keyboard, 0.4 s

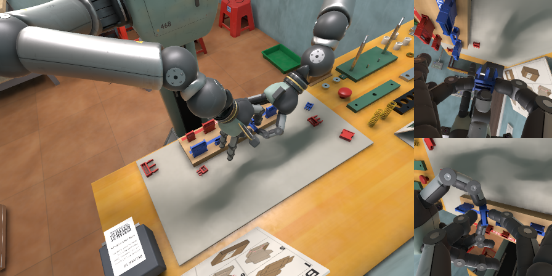R 65 498 391, 45 84 32, -72 55 -42, 15, tips 0 -17 145, 23 103 129, 0 15 147, -23 100 132. L 66 514 397, -70 60 -38, 58 18 -79, 24, tips 0 23 129, 23 -78 145, 0 -18 130, -23 -78 145. Base. Camera 646, -10 80 59, 99 12 0

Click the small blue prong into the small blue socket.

R> x15 thumb 0 4 0 middle 0 -5 0 L> x15
